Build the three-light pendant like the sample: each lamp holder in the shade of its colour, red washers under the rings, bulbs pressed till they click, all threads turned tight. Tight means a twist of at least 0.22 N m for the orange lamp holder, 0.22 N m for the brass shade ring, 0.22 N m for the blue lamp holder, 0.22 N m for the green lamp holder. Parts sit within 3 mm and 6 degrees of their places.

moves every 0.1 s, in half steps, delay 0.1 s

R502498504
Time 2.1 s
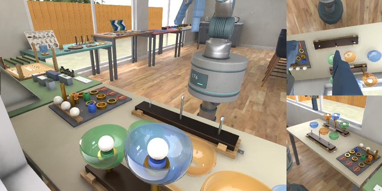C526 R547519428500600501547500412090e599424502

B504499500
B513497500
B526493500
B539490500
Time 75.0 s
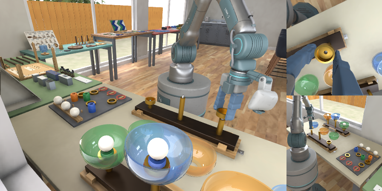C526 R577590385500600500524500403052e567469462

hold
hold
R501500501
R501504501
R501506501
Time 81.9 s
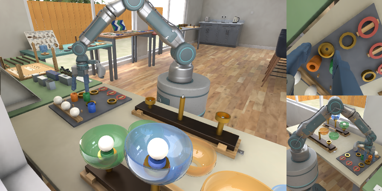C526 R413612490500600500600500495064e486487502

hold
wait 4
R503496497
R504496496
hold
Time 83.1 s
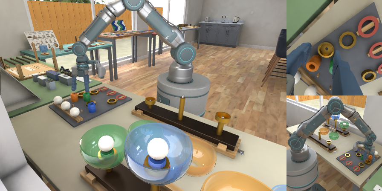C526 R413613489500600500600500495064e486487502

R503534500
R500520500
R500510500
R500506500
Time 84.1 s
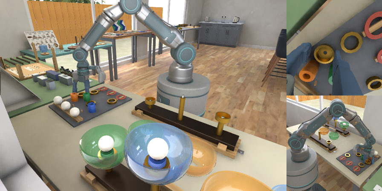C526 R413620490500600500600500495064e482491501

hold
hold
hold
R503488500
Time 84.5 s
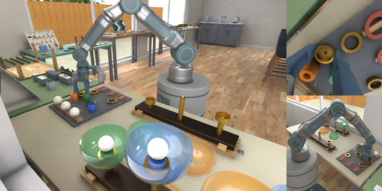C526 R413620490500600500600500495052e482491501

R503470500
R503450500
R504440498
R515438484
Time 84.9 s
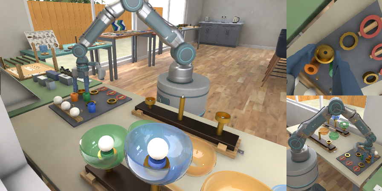C526 R413613490500600500600500495052e485488502

R537444464
R561452445
R577460438
R583466433
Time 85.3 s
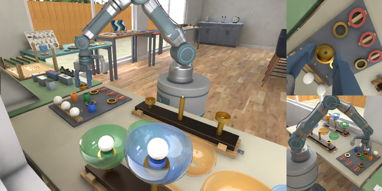C526 R422602481500600500600500495052e494480499

R585470432
R586474433
R588476435
R589476436
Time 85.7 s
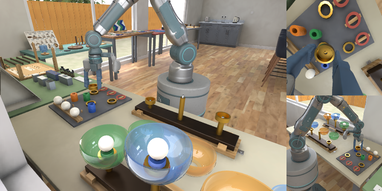C526 R440596467500600500600500495052e507471494

R589476436
R592476439
R594476440
R594476443
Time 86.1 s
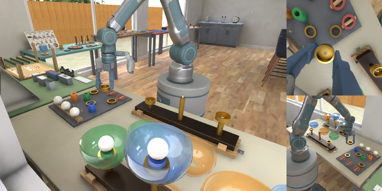C526 R460592453499600501600501495052e520465491

R594478446
R597478449
R599476451
R601476453
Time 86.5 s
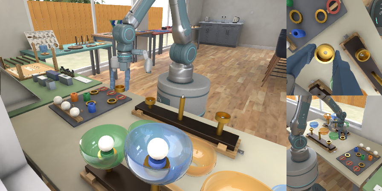C526 R480587441499600501600501495052e533461490

R599476454
R601476458
R602476460
R602476463
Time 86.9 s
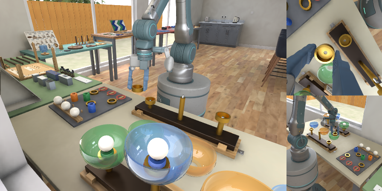C526 R502582432499600501600501495052e544458492

R602476463
R605478465
R605478468
R604480470
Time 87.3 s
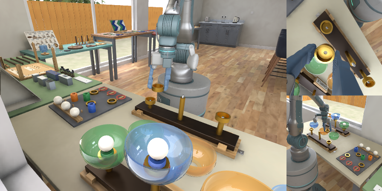C526 R525578424499600501600501495052e552456495

R603482468
R590488473
R569498480
R541508489
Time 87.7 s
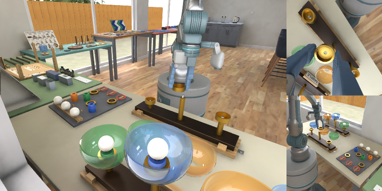C526 R545575418499600501600501495052e557456495

R517516497
R504516501
R501508501499500499500
R500502500
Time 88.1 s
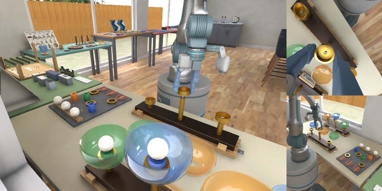C526 R548579417500600501600500495052e557456492

R501500501
hold
R500498503
R500498503
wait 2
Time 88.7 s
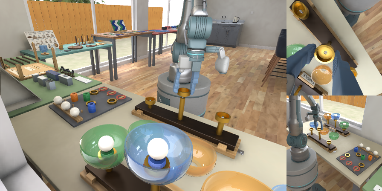C526 R548579416500600500600500495052e557457492

hold
hold
R500498506
hold
R499496504
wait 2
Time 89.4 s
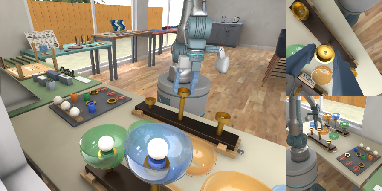C526 R548579417500600500600500495052e557457492

hold
R502502504
R503504506
R503506506
R503508503
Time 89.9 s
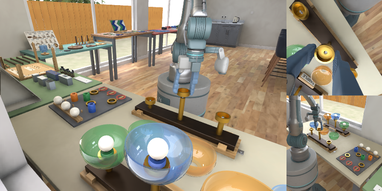C526 R548580417500600500600500495052e557457492

R501508501
R500498503
R500496503500500500490
hold
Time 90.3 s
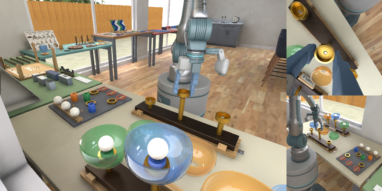C526 R548581417500600500600500495052e557457491

hold
R501498501
hold
hold
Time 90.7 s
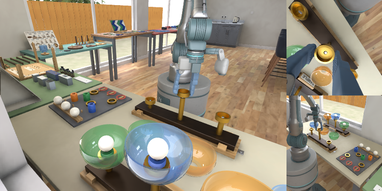C526 R548581417500600500600500495052e557457491

R500498503
R500500503
R500502503
R500504503
hold
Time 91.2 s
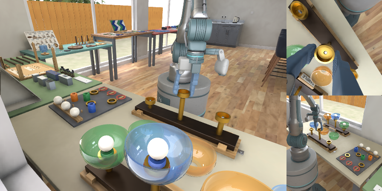C526 R548581417500600500600500495052e557457491

R500500503
R502502504
R500504503
R500502503
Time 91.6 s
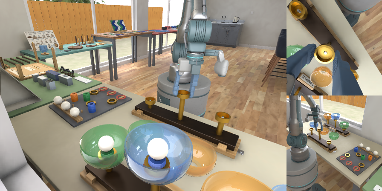C526 R548582417500600500600500495052e557457490

R500502503
R500504503
R500504503
R500502503
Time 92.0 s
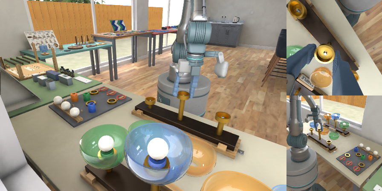C526 R548584417500600500600500495052e557457489

R500502503
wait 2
R500504503
hold
R500502506
R502502504
R503502503
R501502501
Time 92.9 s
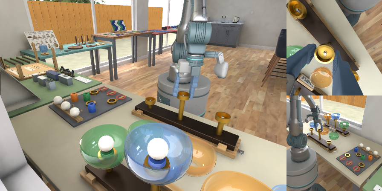C526 R548584417499600500600501495052e557457489

hold
R499504501
R497502503
hold
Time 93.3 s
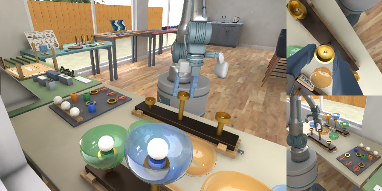C526 R548584417499600500600501495052e557457489

R497502503
R497502506
R496502507
R497502509
hold
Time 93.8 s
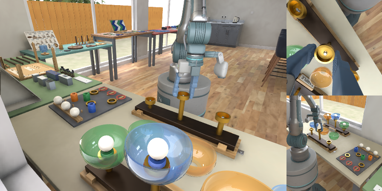C526 R548584417500600500600500495052e557457489

R499504510
R502504510
hold
hold
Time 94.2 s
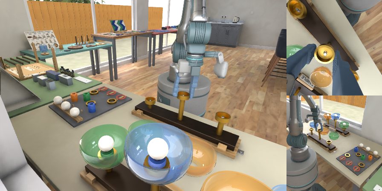C526 R548584417500600499600500495052e557457490

R503504508
R506504508
R504504507
R504504504501500499500
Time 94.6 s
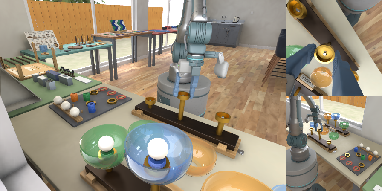C526 R549584417499600499600501495052e557457490

R503504503
R501504501
R500504500
R500502500
R497502500
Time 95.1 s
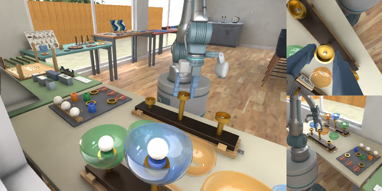C526 R549584417499600500600501495052e557457489

R496502499
R496502502
hold
R493502502
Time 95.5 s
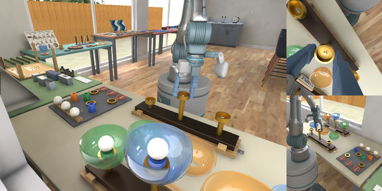C526 R548584417500600500600500495052e557457488

R492502503
R490504504
R493502504
R496502504
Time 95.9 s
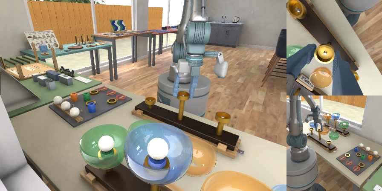C526 R548584417501600500600499495052e557457489

R499502504
R503502506
R504504504
R506502503
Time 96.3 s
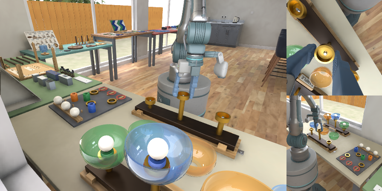C526 R548584417500600500600500495052e557457489

R506502503
R504504501
hold
R503502506
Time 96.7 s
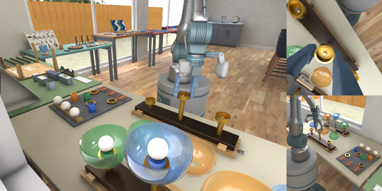C526 R549584417499600500600501495052e557457489

R503502508
R506502508
R506504508
R506504511
